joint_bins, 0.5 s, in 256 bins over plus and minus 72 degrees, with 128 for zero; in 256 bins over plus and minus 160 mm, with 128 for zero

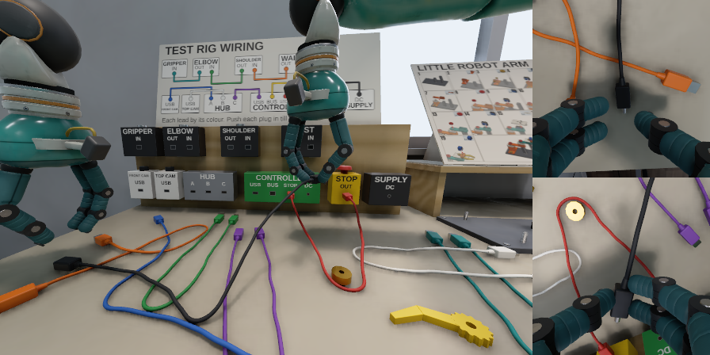R joints 122 66 -81 116 99 -89 29, 463 -144 130, 8 -8 -99, 67 75 0, 9, tips 0 -13 145, 12 13 146, -12 12 146. L joints 126 76 -101 119 95 -75 44, 465 227 64, 6 9 -99, -92 40 -2, 21, tips 0 20 146, 12 -18 146, -12 -19 146. Torso joints 389. Base. Head -9 9. Camera 188 -15 171, 97 -16 -16, -16 -99 0

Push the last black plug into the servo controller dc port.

128 128 128 128 128 128 128 0 128 128 128 128 128 128 128 128 128 120 124 124 127 119 136 131 43 128 128 128 128 128 128 128 128 128 128 128 128 128 128 128
